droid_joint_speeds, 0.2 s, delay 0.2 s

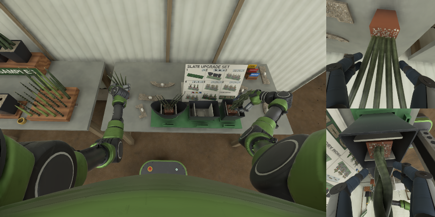R joints 46 27 56 53 -81 139, 521 -471 181, -3 61 -79, -100 -3 1, 54, tips 0 -36 146, 12 35 146, -12 35 147. L joints 4 10 70 -51 -45 -52, 679 311 140, 72 -5 -69, 4 100 -4, 80, tips 0 49 145, 12 -48 147, -12 -48 147. Torso joints 813. Base. Camera 96 0 997, 43 1 -90, 2 -100 0

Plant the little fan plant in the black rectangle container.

[0.00, 0.00, 0.00, 0.00, 0.00, 0.00, 0.54, 0.000, 0.000, 0.000, 0.000, 0.000, 0.000, 0.000, 0.000, 0.000, 0.00, 0.00, 0.00, 0.00, 0.00, 0.00, 0.49, 0.000, -0.015, 0.000, 0.000, 0.014, 0.000, 0.000, 0.014, 0.000, 0.000, 0.000, 0.000, 0.00]
